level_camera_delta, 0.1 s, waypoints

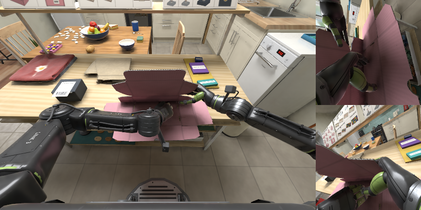R 106 382 380, -92 37 10, 7 -10 99, 61, tips 15 8 124, 21 84 125, 4 85 125, -12 87 122, -28 89 109. L 7 482 338, -30 81 51, -83 3 -55, 73, tips 14 -2 124, 20 -90 126, 4 -91 125, -12 -92 122, -27 -90 109. Base. Head 0 50. Camera 1301, 0 77 64, 100 0 0

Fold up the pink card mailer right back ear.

R500514479507497495499t500500500i500501500m499500500r500497500l500500500 L499512497496501503503t501499500i510493499m500500500r500499500l499498499 B500500500 E497499
